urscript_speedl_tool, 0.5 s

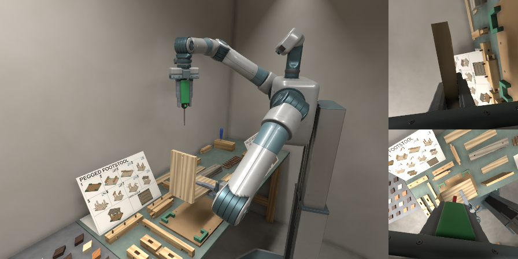R -45 206 1034, 0 100 0, 95 0 31, 42. L 23 637 1024, -80 2 60, -5 99 -11, 18. Base. Camera 823, 0 31 95, 100 -1 0

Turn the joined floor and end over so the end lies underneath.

speedl(in_tool([0.000, 0.000, 0.000, 0.00, 0.00, 0.00]), a=5) # right
rq_move(192) # right
speedl(in_tool([0.042, -0.015, -0.001, 0.00, 0.01, -0.69]), a=5) # left
rq_move(255) # left
set_base([0.000, 0.000, 0.000])
